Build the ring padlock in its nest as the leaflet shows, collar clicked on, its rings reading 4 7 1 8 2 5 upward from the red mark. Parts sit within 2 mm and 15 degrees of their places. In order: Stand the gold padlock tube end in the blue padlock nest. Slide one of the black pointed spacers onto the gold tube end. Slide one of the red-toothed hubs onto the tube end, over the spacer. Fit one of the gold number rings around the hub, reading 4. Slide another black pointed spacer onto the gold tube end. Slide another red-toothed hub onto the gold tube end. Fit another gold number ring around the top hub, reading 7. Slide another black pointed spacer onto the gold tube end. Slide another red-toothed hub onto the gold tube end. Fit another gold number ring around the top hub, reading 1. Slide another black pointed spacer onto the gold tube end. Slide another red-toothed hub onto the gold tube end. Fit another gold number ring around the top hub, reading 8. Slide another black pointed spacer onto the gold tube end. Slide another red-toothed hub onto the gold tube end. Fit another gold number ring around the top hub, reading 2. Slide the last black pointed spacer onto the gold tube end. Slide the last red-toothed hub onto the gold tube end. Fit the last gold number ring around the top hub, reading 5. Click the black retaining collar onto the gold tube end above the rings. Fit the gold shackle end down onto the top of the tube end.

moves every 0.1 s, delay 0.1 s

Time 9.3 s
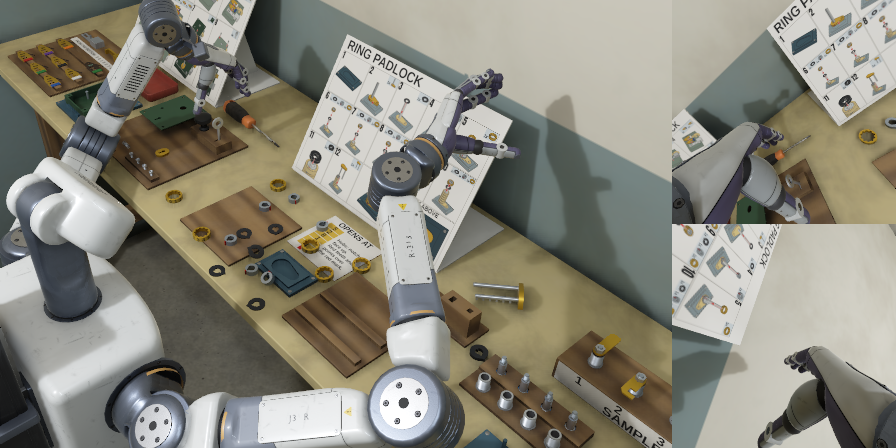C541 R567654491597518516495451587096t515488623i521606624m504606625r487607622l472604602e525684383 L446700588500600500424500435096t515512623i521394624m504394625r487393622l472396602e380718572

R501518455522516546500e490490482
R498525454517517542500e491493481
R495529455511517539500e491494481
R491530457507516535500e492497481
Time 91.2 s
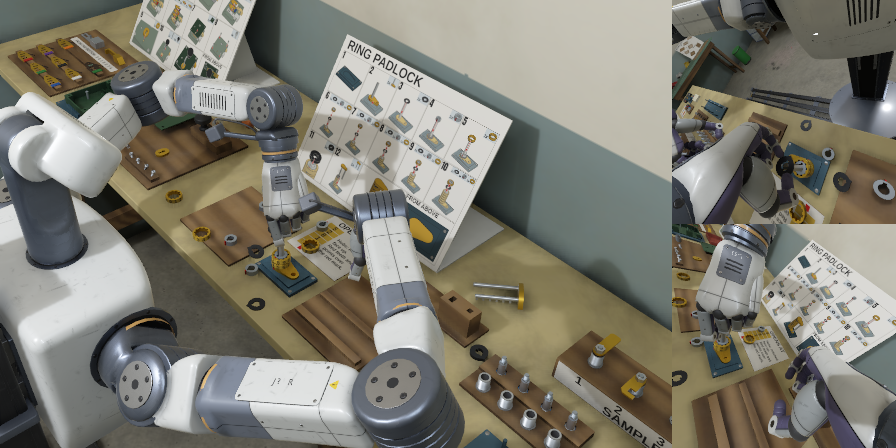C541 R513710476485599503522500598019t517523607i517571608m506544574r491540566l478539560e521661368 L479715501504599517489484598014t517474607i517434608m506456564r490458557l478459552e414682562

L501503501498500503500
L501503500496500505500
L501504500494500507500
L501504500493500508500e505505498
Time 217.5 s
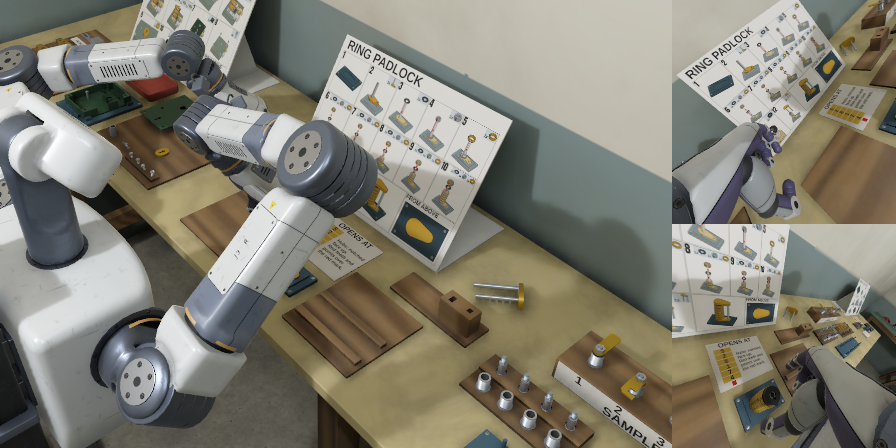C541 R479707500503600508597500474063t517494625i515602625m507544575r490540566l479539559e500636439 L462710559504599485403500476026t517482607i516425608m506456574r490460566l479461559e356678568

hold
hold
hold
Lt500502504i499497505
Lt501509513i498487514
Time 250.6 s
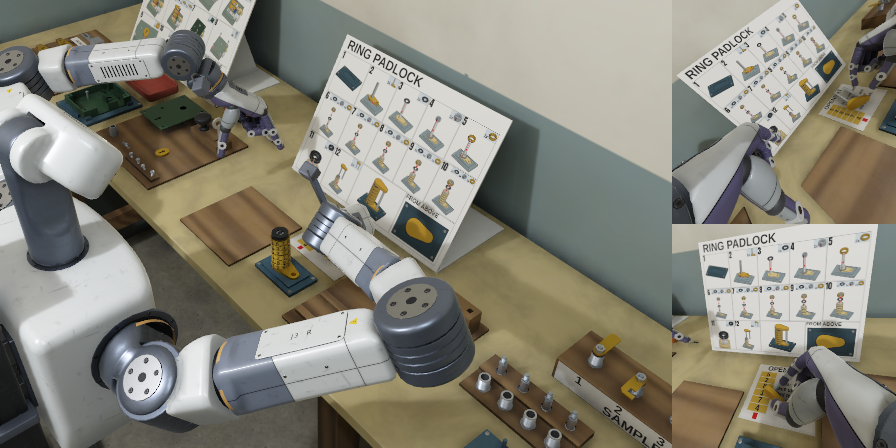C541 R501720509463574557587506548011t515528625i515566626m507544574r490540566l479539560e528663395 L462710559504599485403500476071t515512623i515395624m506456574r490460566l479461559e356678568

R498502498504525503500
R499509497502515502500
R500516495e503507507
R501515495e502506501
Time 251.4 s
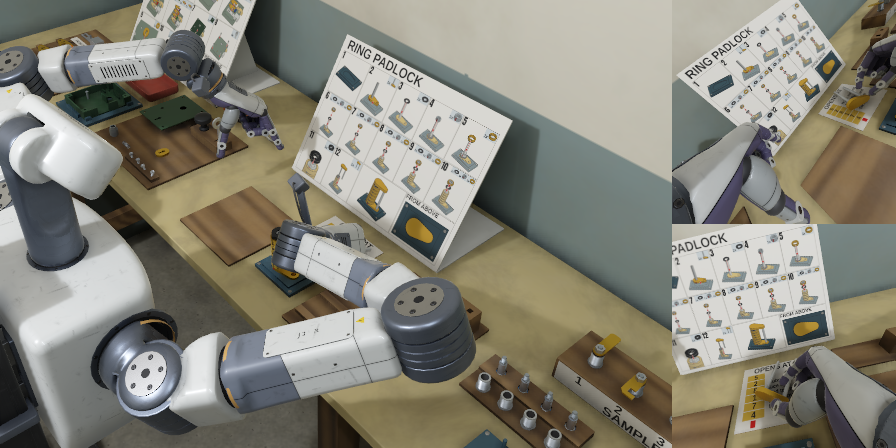C541 R502725507476570567596508527011t515528625i515566626m507544574r490540566l479539560e530666401 L462710559504599485403500476071t515512623i515395624m506456574r490460566l479461559e356678568

hold
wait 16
R500504502
R499507504e504512505
R499510506e504516509
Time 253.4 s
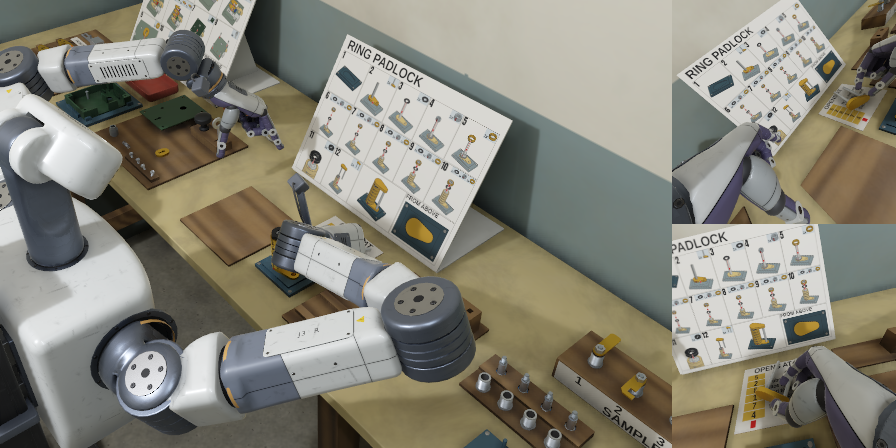C541 R501726508476570567596508527011t515528625i515566626m507544574r490540566l479539560e530668402 L462710559504599485403500476071t515512623i515395624m506456574r490460566l479461559e356678568

R498511507501501499500e505516510
R498511507e503512512
R497510507
R498507505
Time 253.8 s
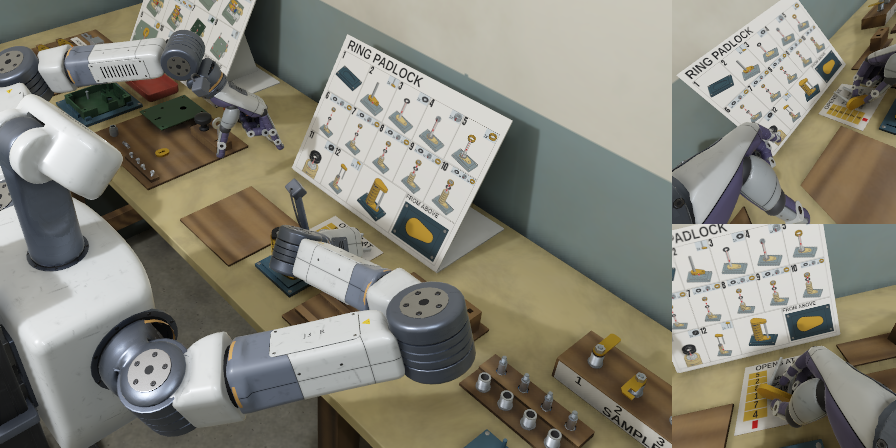C541 R501730511477570568596507526011t515528625i515566626m507544574r490540566l479539560e532673406 L462710559504599485403500476071t515512623i515395624m506456574r490460566l479461559e356678568

R499505503
R500503502
hold
hold
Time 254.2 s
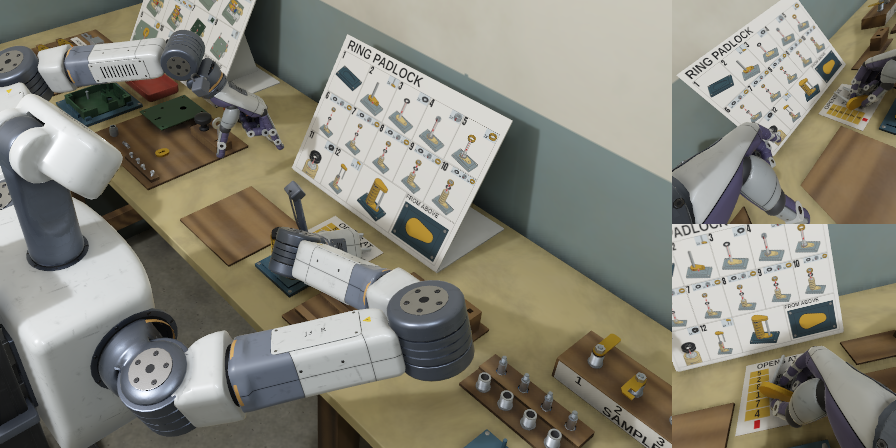C541 R501732512477570568596507526011t515528625i515566626m507544574r490540566l479539560e532674407 L462710559504599485403500476071t515512623i515395624m506456574r490460566l479461559e356678568

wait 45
Rt500506500i500495500 L504499496500507500500
L509498491500515500500
R500500500t500506500i500494500 L513497486500523500500
Rt500505500i500494500 L515497483500528500500
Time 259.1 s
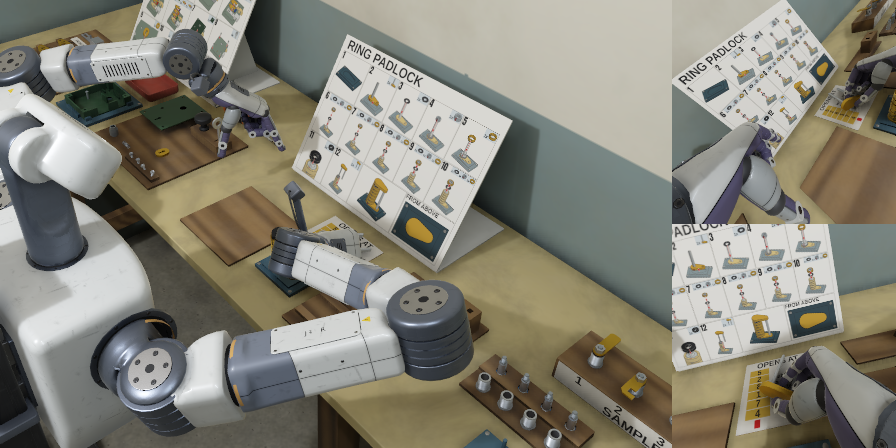C541 R500732512477570568596507526004t515533625i515561626m507544574r490540566l479539560e532674407 L464709556502599485401500488071t515512623i515395624m506456574r490460566l479461559e360678569

Rt500505500i501494500 L516496482500531500500
Rt500501500i501494500 L517496482500532500500
Ri501494499 L514497486500529500500e531498502
Rt501508497i501493497m500500499r500500499l500500499 L511498489500525500500
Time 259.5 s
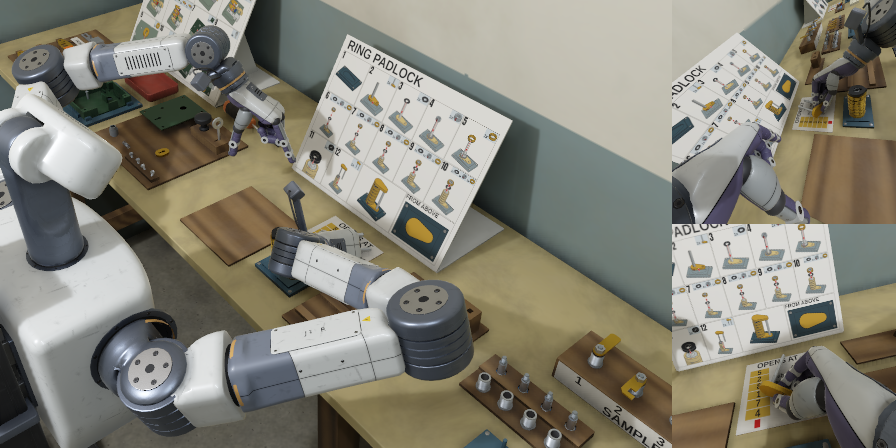C541 R500732512477570568596507526000t515535625i516556626m507544574r490540566l479539560e532674407 L470708550496599485405500530071t515512623i515395624m506456574r490460566l479461559e372678570

Rt502516495i502489495m500500497r500500497l500500498 L508499491500517500500
R499498500t502521492i503484493l501500497 L508499490500510500500
R500492500t502519493m500500497r500500497 L505500493500504500500
R499484499m500500497r500500497l501501497
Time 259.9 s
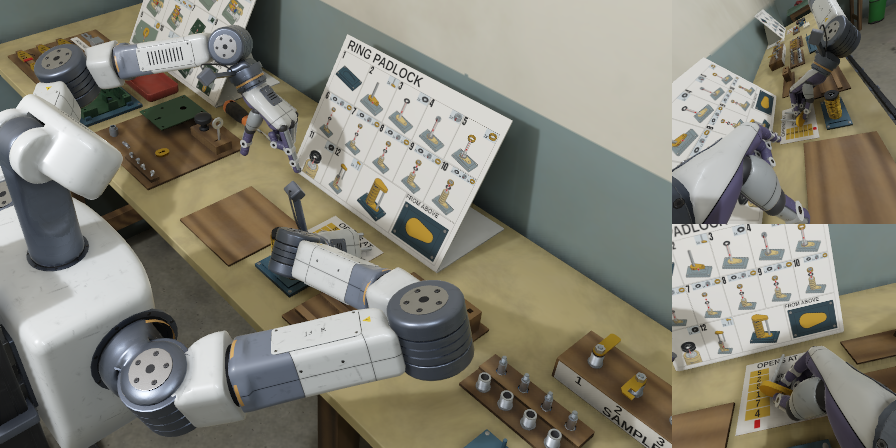C541 R500731512477570567596507526000t515538624i517555626m507544572r490540563l479539557e532674407 L474707546493599487413500549071t515512623i515395624m506456574r490460566l479461559e379678570

R497475498499499501500t502516494m500500497r500500497e496482492
R496472496497499503500i502482492m500500497r500500497l500500498e494478490
R497477497493497508500m500500497r500500497l500500498e493478489 L500500500
R499483497488495513500
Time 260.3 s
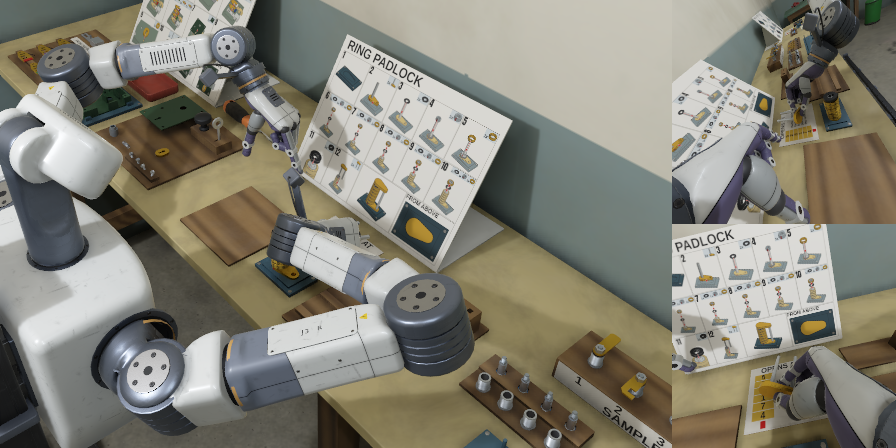C541 R499723511474571565596510527000t515538624i516556626m507544568r490540560l479539554e530666404 L474708546493599487413500549071t515512623i515395624m506456574r490460566l479461559e379678570

R498483497484493517500m500500497r500501498l500501498
R495479495482492521500
R491476494482491523500m500500497r500501498
R491475494482491524500
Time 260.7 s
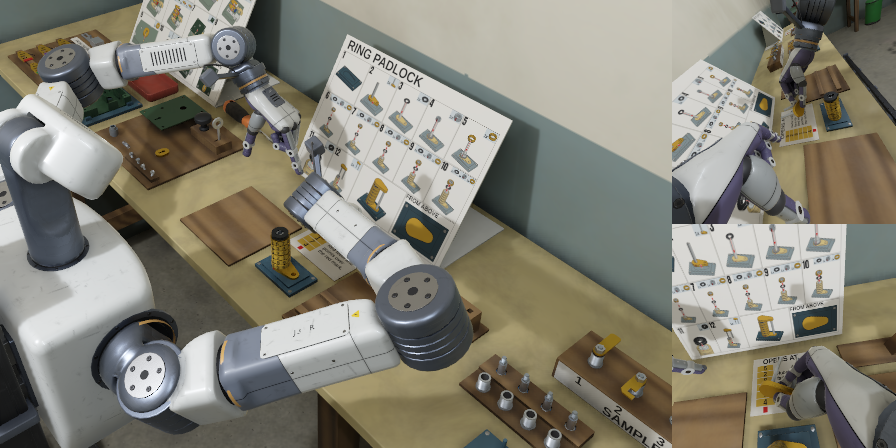C541 R497716508451574546587539530000t515538624i516556626m507544565r490541558l479540552e528661401 L474708546493599487413500549071t515512623i515395624m506456574r490460566l479461559e379678570

R491476494483490524500m500501498r499501499l500501499
R491477493483490525500
R491479492483490525500
R491478492483491526500r500502499
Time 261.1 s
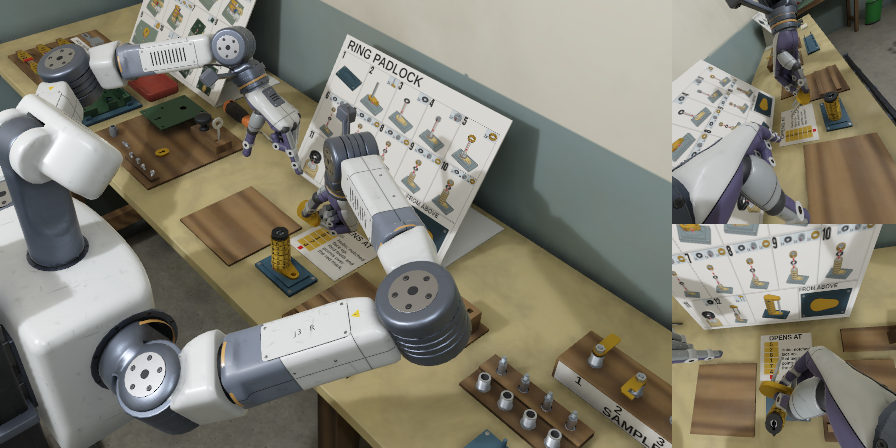C541 R492706505424561523565571527000t515538624i516556626m507545563r490541557l478541551e529664406 L474708546493599487413500549071t515512623i515395624m506456574r490460566l479461559e379678570

R490479493484491526500e501508522
R490480493484491526500
R491482493485491526500
R491484493485492526500
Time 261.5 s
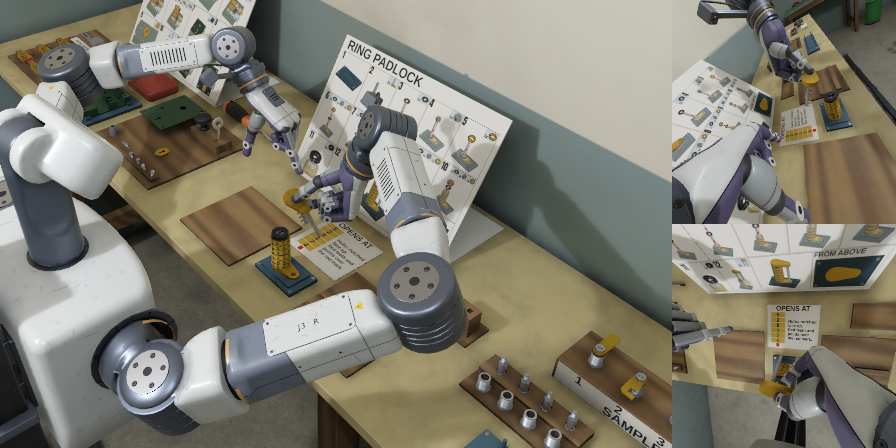C541 R488697502408538504538591517000t515538624i516556625m507545563r490543556l478541551e529666412 L474708546493599487413500549071t515512623i515395624m506456574r490460566l479461559e379678570

R494489495487493524500
R495494497490494521500
R495498496494496514500
R494499495497498507500
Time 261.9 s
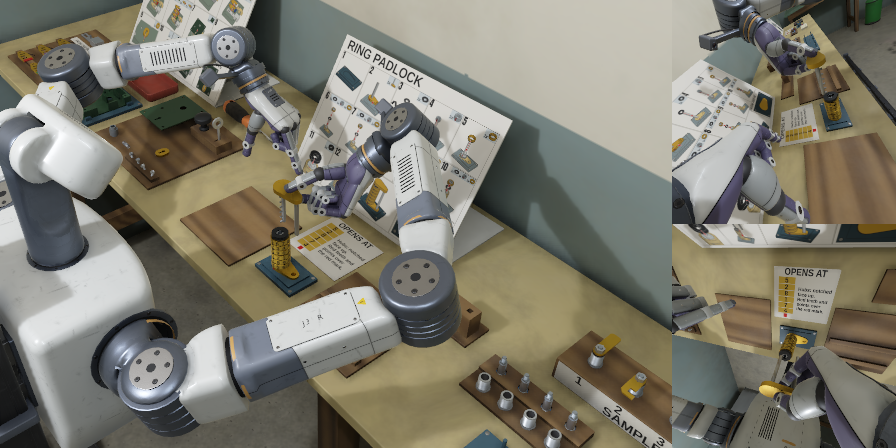C541 R485691499401503490503600502000t515538624i516556625m507545563r490543556l478541551e530675420 L474708546493599487413500549071t515512623i515395624m506456574r490460566l479461559e379678570

R495498496
hold
hold
hold
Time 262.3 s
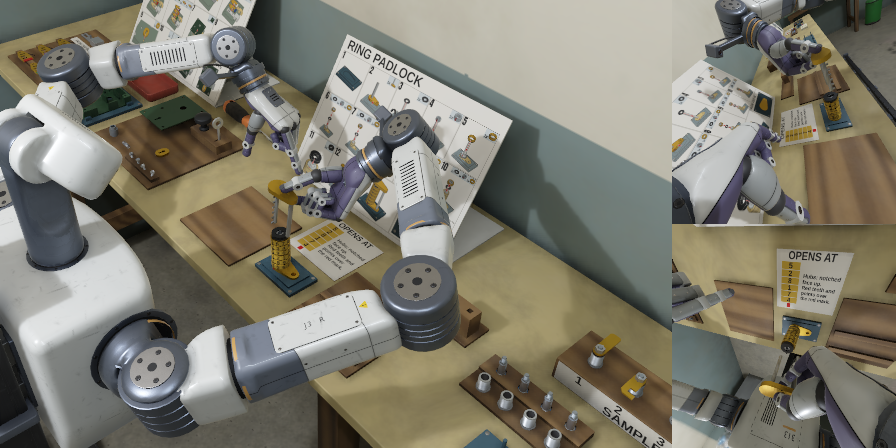C541 R484690498401500489500600500000t515538624i516556625m507545563r490543556l478541551e530675420 L474707545493599487413500549071t515512623i515395624m506456574r490460566l479461559e379678570

hold
R500500499
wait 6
Rt503515495
hold
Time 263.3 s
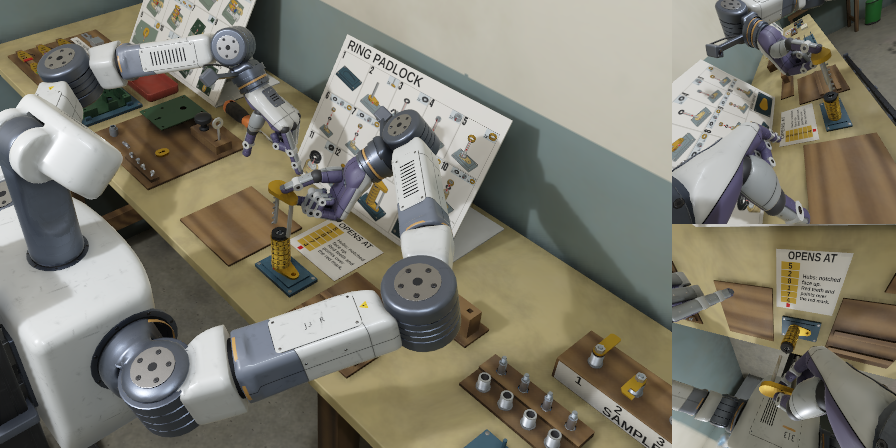C541 R484691498401500489500600500000t515538624i516556625m507545563r490543556l478541551e530675420 L474708546493599487413500549071t515512623i515395624m506456574r490460566l479461559e379678570

hold
hold
hold
hold
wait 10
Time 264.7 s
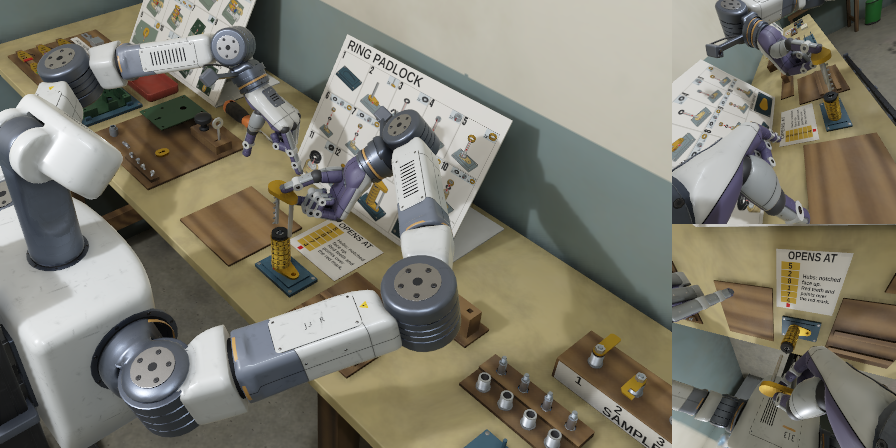C541 R484691498401500489500600500000t515538624i516555625m507545563r490543556l478541551e530675420 L474708546493599487413500549071t515512623i515395624m506456574r490460566l479461559e379678570

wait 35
Rt504516495
hold
hold
hold
hold
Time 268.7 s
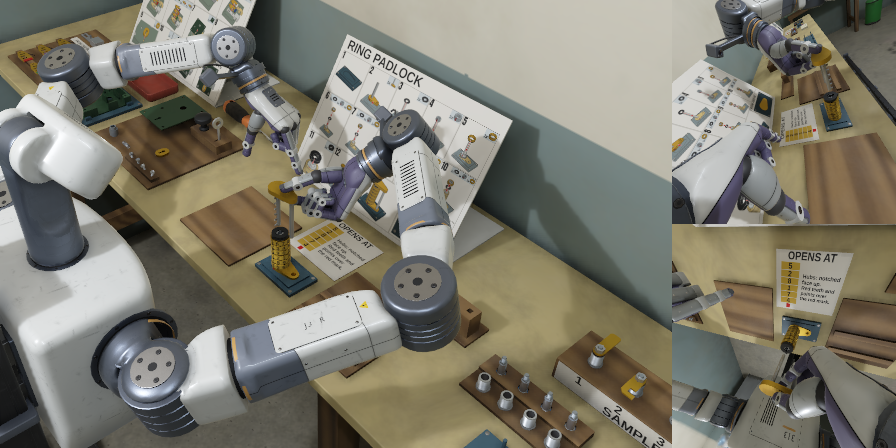C541 R484691498401500489500600500000t516538625i516555625m507545563r490543556l478541551e530675420 L474708546493599487413500549071t515512623i515395624m506456574r490460566l479461559e379678570

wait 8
Rt502516494
hold
hold
hold
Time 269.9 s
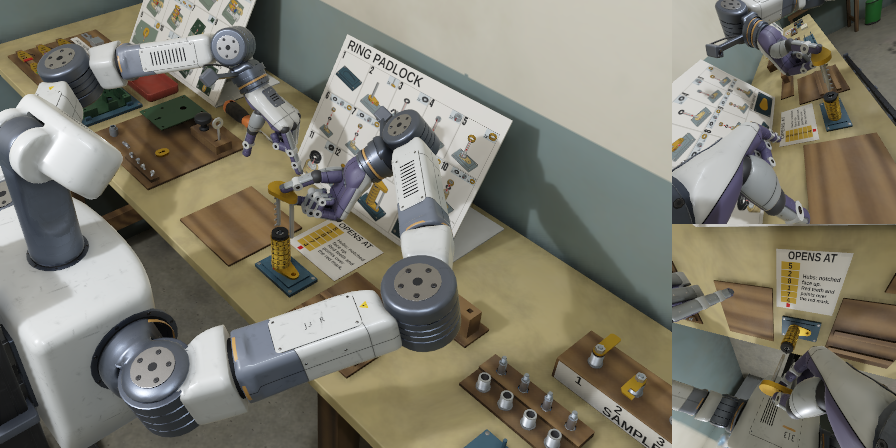C541 R484691498401500489500600500000t516538625i516556625m507545563r490543556l478541551e530675420 L474708546493599487413500549071t515512623i515395624m506456574r490460566l479461559e379678570

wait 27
Rt501516494
hold
hold
hold
R500503500t502513495i503483494
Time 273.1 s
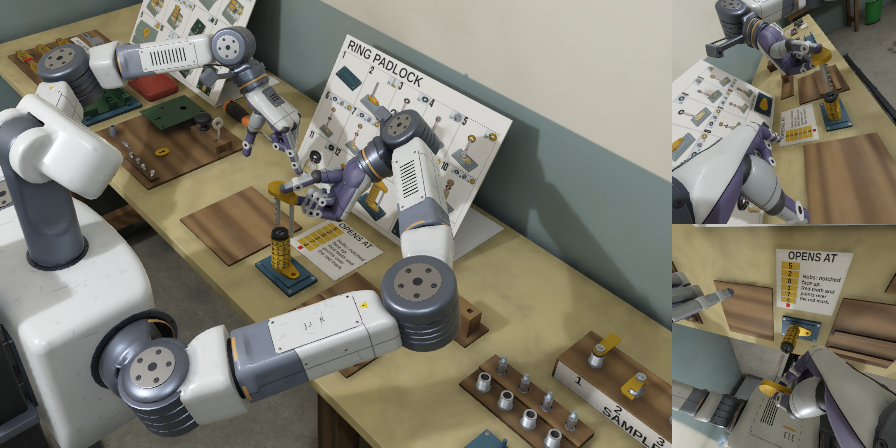C541 R484691498401500489500600500000t515538625i516556625m507545563r490543556l478541551e530675420 L474708546493599487413500549071t515512623i515395624m506456574r490460566l479461559e379678570

R500505500t501510496i502486495
R500507500t501508497i501488496
R500505500t501507498i501490496
Rt501506498i501491497m500500501
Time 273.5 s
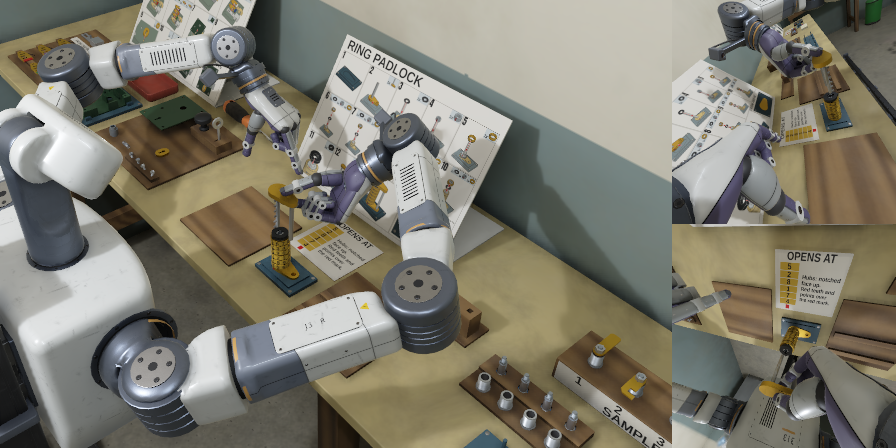C541 R484693498401500489500600500000t515537624i516555626m507545562r490543556l478541551e530676419 L474708546493599487413500549071t515512623i515395624m506456574r490460566l479461559e379678570

Ri501492497r500500501
R499500500t501506499i501493498m500500502l500500501
Rt501505499m500499502r500499502
Ri501494498m500499502r500499502l501499502
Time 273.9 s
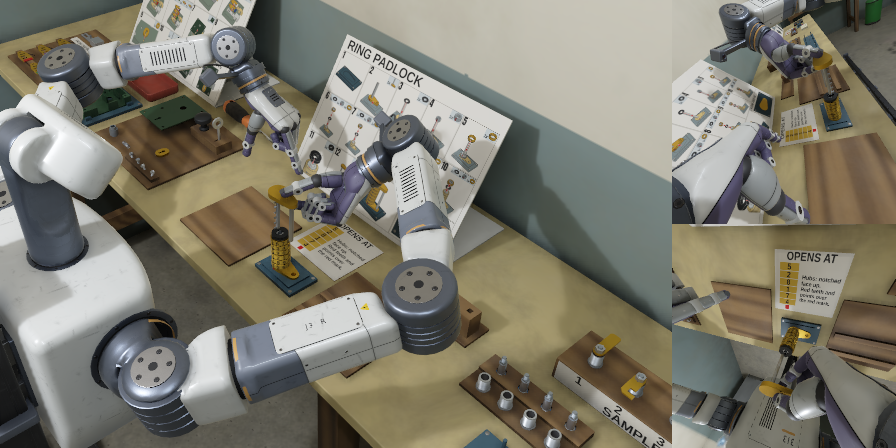C541 R484693498401500489500600500000t515537625i516556626m507545564r490543557l478541552e530676419 L474708546493599487413500549071t515512623i515395624m506456574r490460566l479461559e379678570

Rm500499502r500499502
Rt501504499
Rm500500502r500500501l500500501
hold
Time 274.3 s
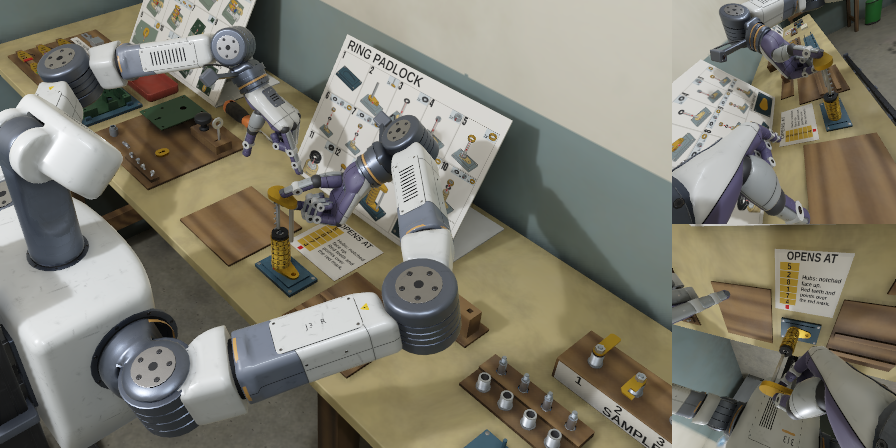C541 R484693498401500489500600500000t515537625i516556626m507544566r490542559l479540554e530676419 L474708546493599487413500549071t515512623i515395624m506456574r490460566l479461559e379678570

hold
Rr500500501
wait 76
R500502499500502499500 L500489499t500482502i500511502
R501505498500504498500 L500478497
L501469488t500485501i500514501
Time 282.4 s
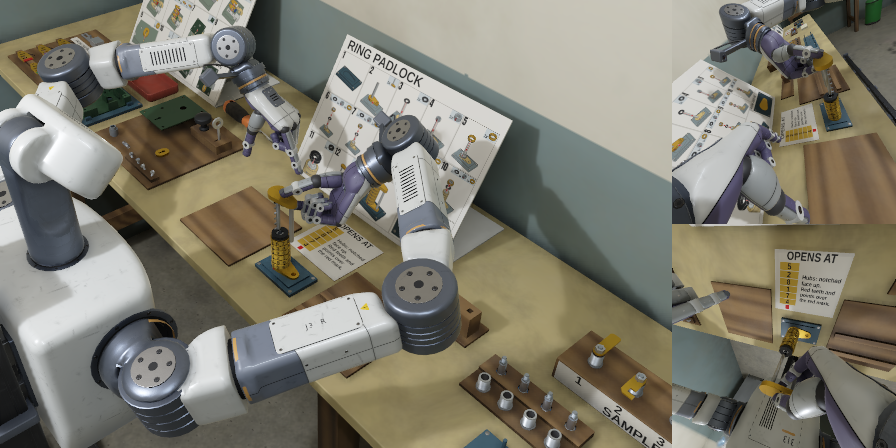C541 R484694498400501491501600500000t515537625i516556626m507544567r490542560l478541554e531676418 L474705546493599487413500549059t515503624i515402626m506456574r490460566l479461559e379677570

L501469478t500489500i500510500
L501472471505501497500t500494500i500510500e503481495
L500479467511502494500t500495500i500500499e499479494
L500482455516502491500t500491499i500505500m500500499r500500499l500500499
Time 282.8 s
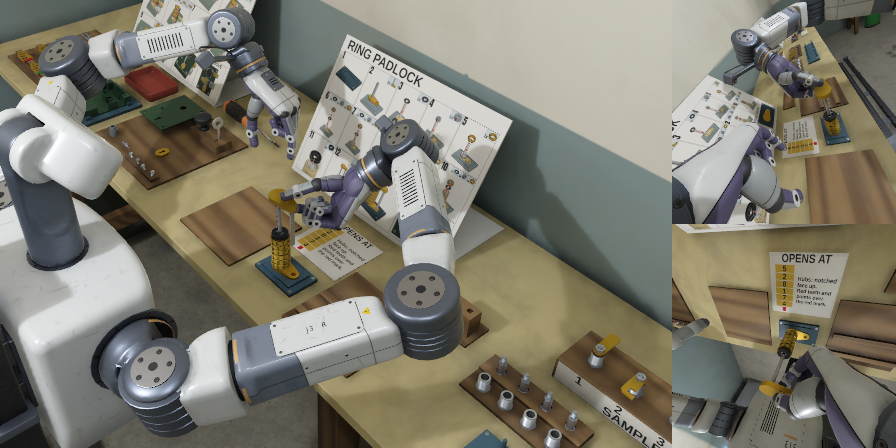C541 R484695498400502493502600500000t515537625i516556626m507544567r490542560l478541554e531676417 L475694537495599491413500550038t515489625i515415626m506456574r490460566l479461559e381670568

L500483443518502489500t500499500i500501500m500500501r500500501l500500501
L501483435518502488500t501494500i501509500m500500499r500500499l500500499
L500484434518502489500t500504500i500502500m500500501r500500501l500500501e515461482
L500485435518502489500e519456476
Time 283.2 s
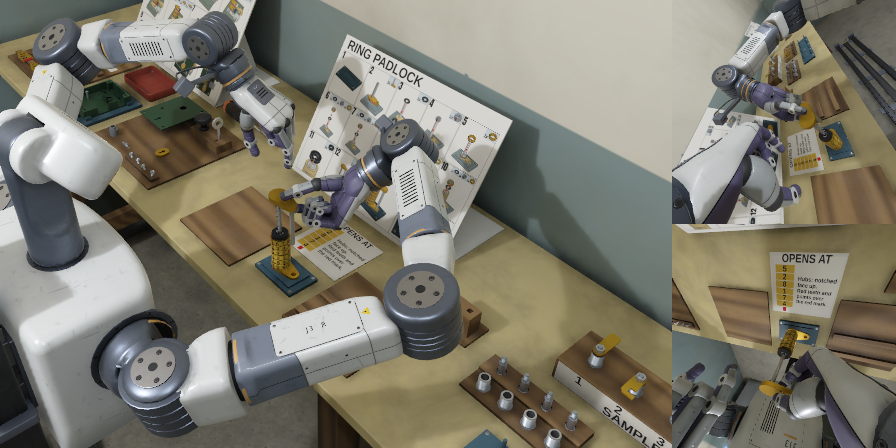C541 R484694497400502493502600500000t515537625i516556626m507544567r490542560l478541554e531676417 L475688519507599512415500552033t515485624i515418626m506457574r490460566l479461559e383662565

L500488439519502488500e521455471
L500494447517502488500i500499500e520461471
L500500459514502491500
L500511468508501495500
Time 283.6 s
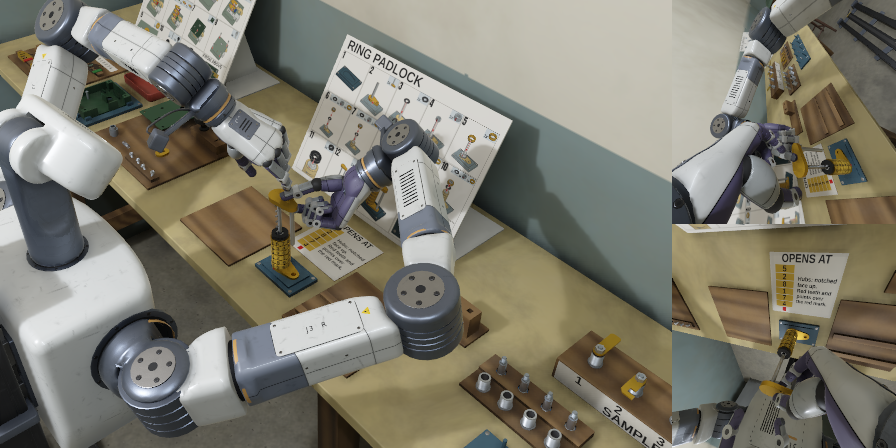C541 R484694497400502493502600500000t515537625i516556626m507544567r490542560l478541554e531676417 L476683496523591536416500554035t515488624i515419626m506457575r490460567l478461560e391645555

L501519474
L501523484
L501522494
L503516507
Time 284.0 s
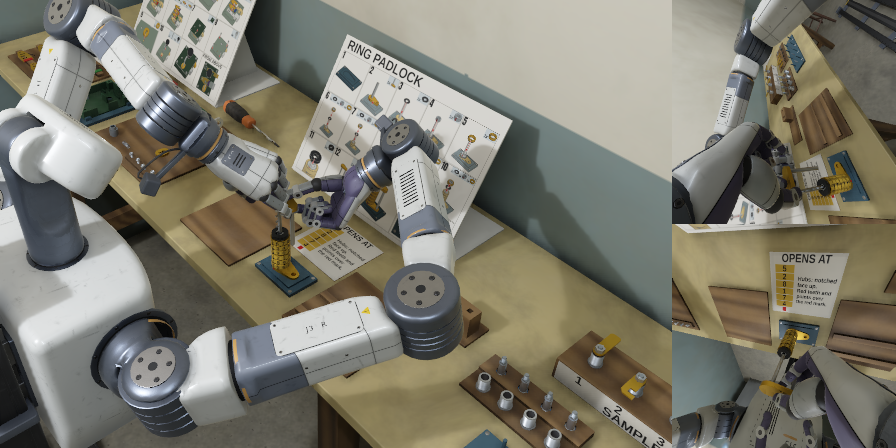C541 R484695497400502493502600500000t515537625i516556626m507544567r490542560l478541554e531676417 L476690486527587542416499555036t515488624i515418626m506456575r490460567l478461560e399640548

L506509515
L508503518
L507501516e494506507
L505500511
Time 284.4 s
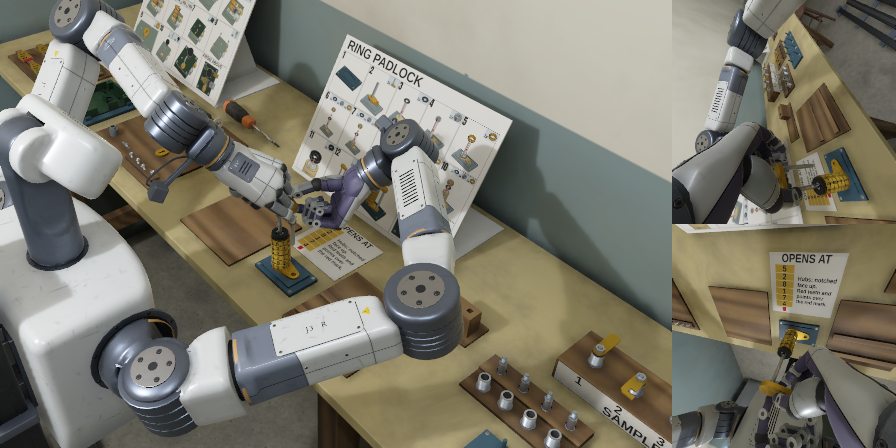C541 R484695498400502493502600500000t515537625i516556626m507544567r490542560l478541554e531676417 L479694491527587542416500555036t515488624i515418626m506457575r490460567l478461560e398644552

L503499507
hold
hold
hold
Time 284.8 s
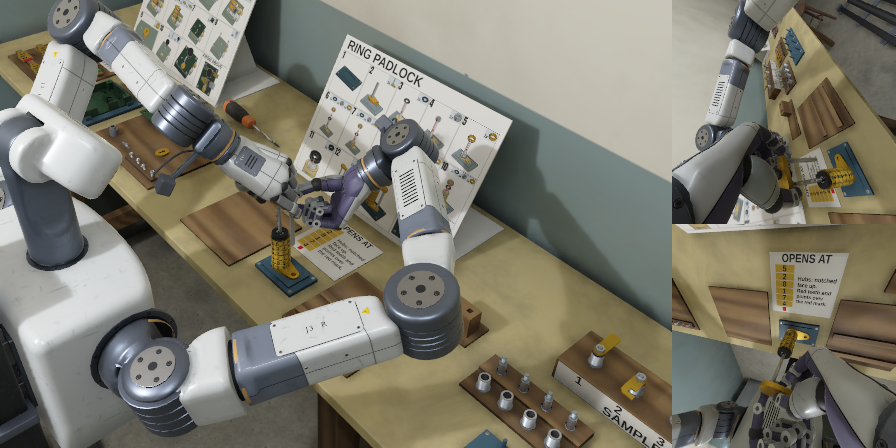C541 R484695497400502493502600500000t515537625i516556626m507544567r490542560l478541554e531676417 L480693493527587542416500555036t515488624i515418626m506457575r490460567l478461560e397644553

hold
R499501500e501505500 L500502500
R499503500e502510500 L501503500500500499500
R500505500t500504499l501500501e502511500 L501505499
R500506500500501500500e502511499 L500506499
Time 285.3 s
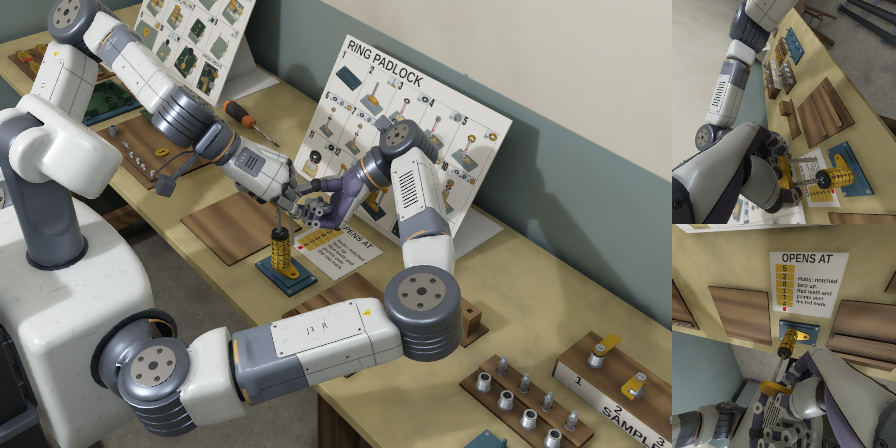C541 R484695497400502493502600500000t515537625i516556626m507544567r490542560l478540554e531679418 L480694493528587542416500555036t515488624i515418626m506457575r490460567l478461560e397644553

R500504500e501506499 L500505500
Rt501505499
Rt500505498
Lr500500499
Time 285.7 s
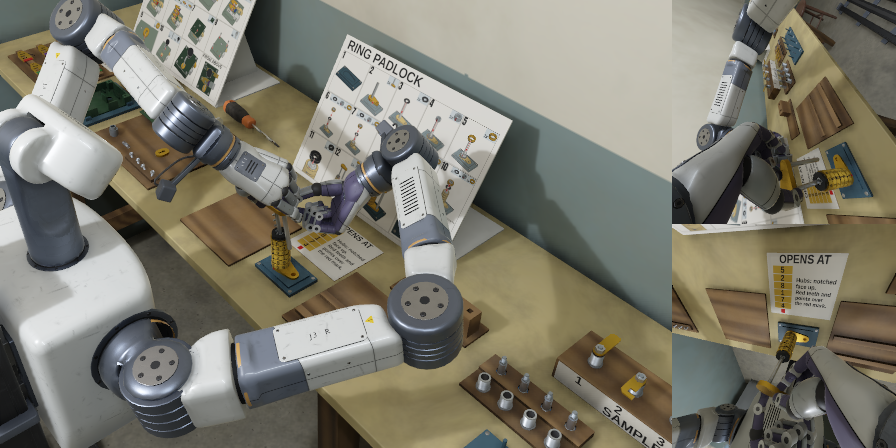C541 R484697498400502494502600500000t516538625i517553625m507544568r490542560l479540555e532681417 L480696493527587542416500555039t517492624i515418626m506457575r490460567l478461560e397645553

Lt497496500
Ri500498500
R499504500 L501505501
R499511500 L501512501
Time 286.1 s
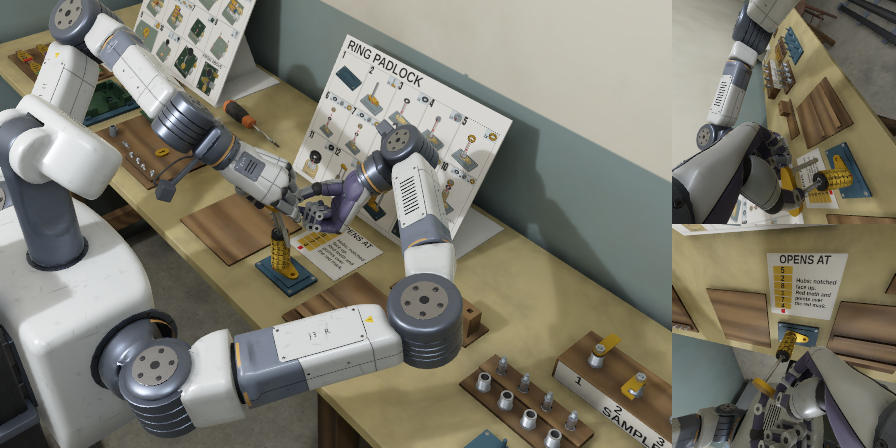C541 R484697498400502494502600500000t515540624i517552625m507544568r490542560l479540555e532681417 L480695493527587542416500554038t518491624i515418626m506457575r490460566l478461560e397645553

R500499500m499500500 L500499500500500500500
hold
hold
hold
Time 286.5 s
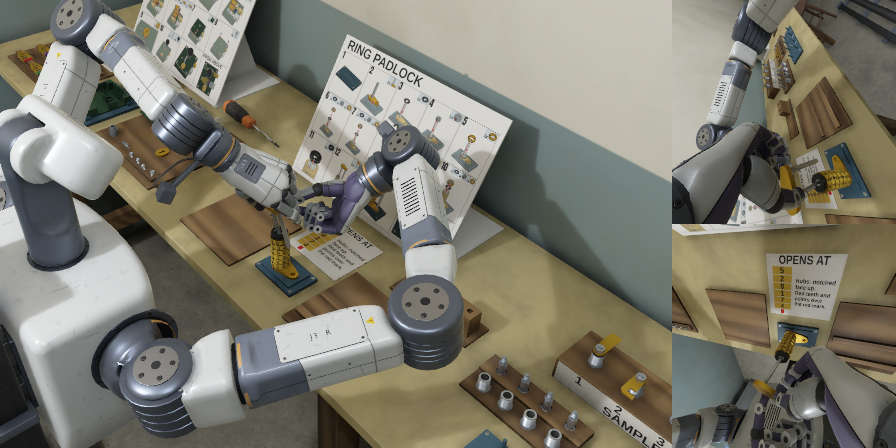C541 R485697498400502494502600500000t515540623i517551625m506544568r490542560l479540555e532681417 L480696493527587542416500554038t518490624i515418626m506457575r490460566l478461560e398645552

R499501500 L501500501
hold
hold
hold
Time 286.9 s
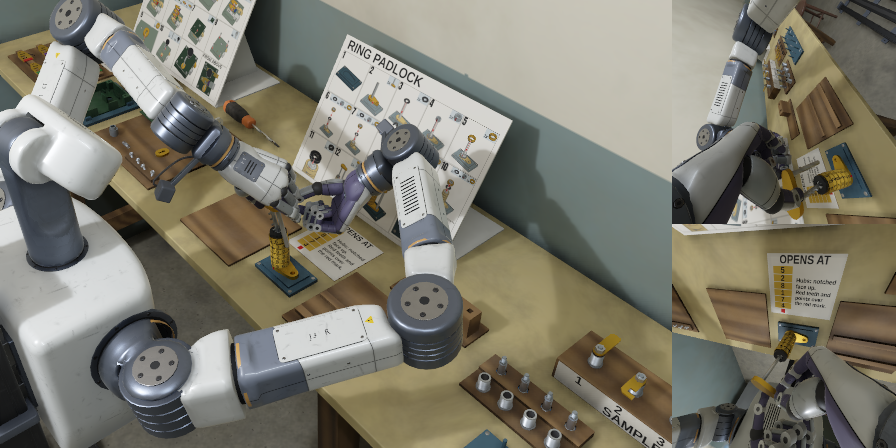C541 R484697498400502494502600500000t514540623i517552625m506544568r490542560l479540555e532681417 L480695493527587542416500554037t516490624i515418626m506457575r490460566l478461560e398645552

hold
Rt501502500
Ri500499499
hold
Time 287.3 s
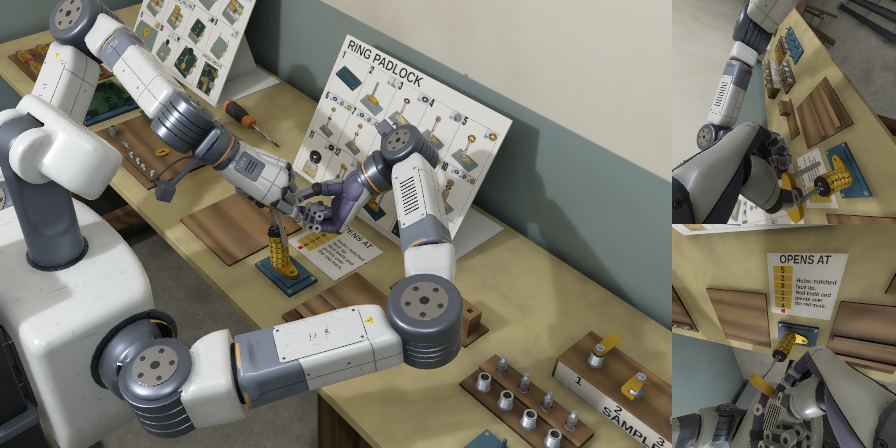C541 R484697498400502494502600500000t514541623i517552625m506544568r490542560l479540555e532681417 L480695493527587542416500554036t515489624i515418626m506457575r490460566l478461560e398645553

hold
hold
hold
hold
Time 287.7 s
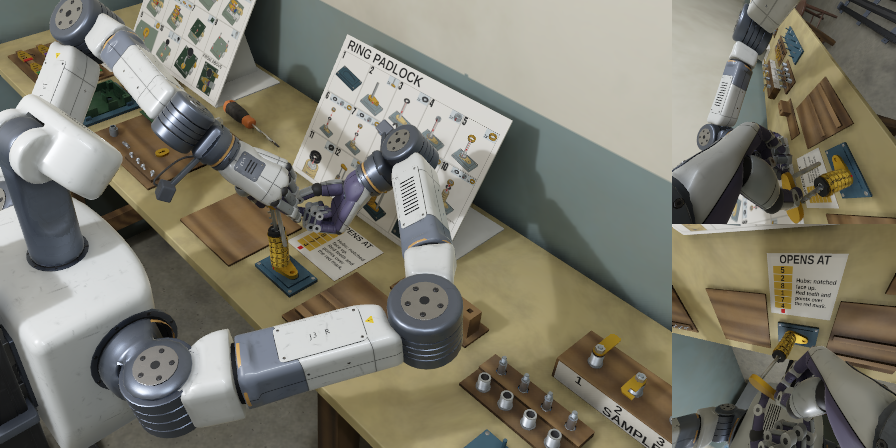C541 R484697498400502494502600500000t515541624i517553625m506544568r490542560l479540555e532681417 L480695493527587542416500554036t515489624i515418626m506457575r490460566l478461560e398645553

hold
R501500500
R502500499
R502501499
R502501499
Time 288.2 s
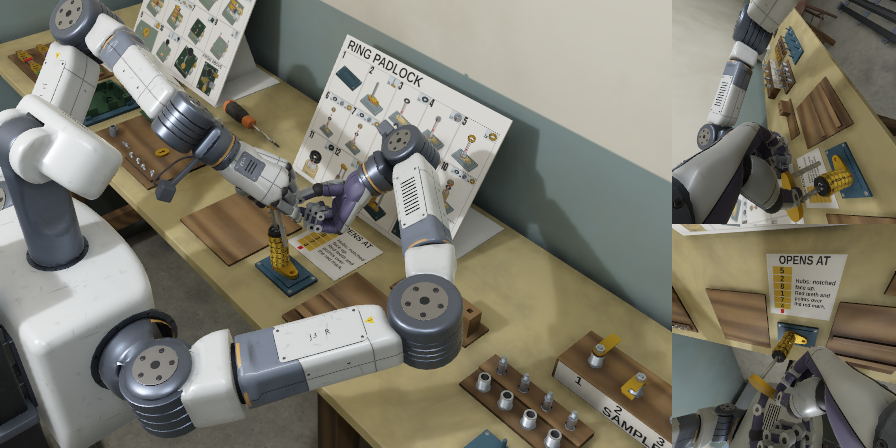C541 R485697497400502494502600500000t515541624i517553625m506544568r490542560l479540555e532681417 L480695493527587542416500554036t515489624i515418626m506457575r490460566l478461560e398645553

R502501499
R503500499t501503499i501497499
R503500499
R502501499
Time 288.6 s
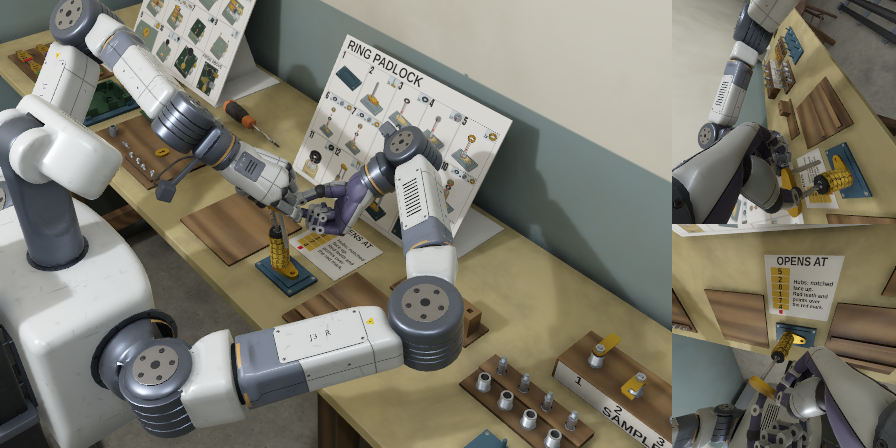C541 R486697497400502494502600500000t515541624i517552625m506544568r490542560l479540555e532681417 L480695493527587542416500554036t515488624i515418626m506457575r490460566l478461560e398645553

R501501499t501502500i500498500
Ri500499500
Rt501501499
Rt500502499i500498499
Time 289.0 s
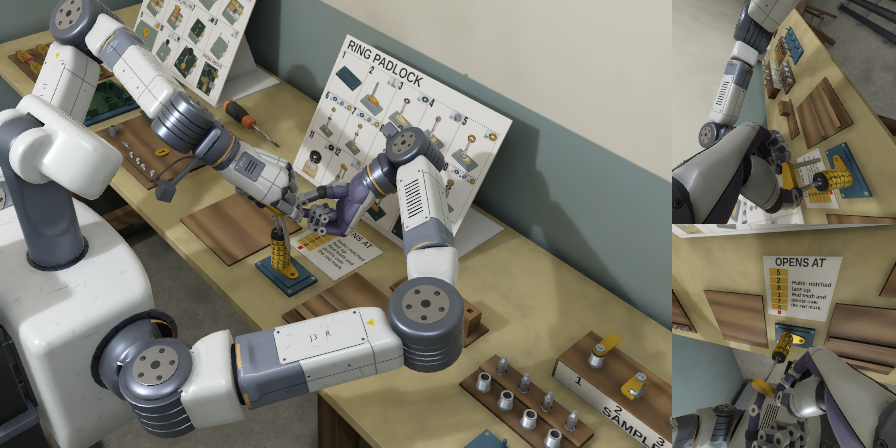C541 R486697497400502494502600500000t515540624i517552625m506544568r490542560l479540555e532681416 L480695493527587542416500554036t515489624i515418626m506457575r490460566l478461560e398645553

hold
hold
hold
hold
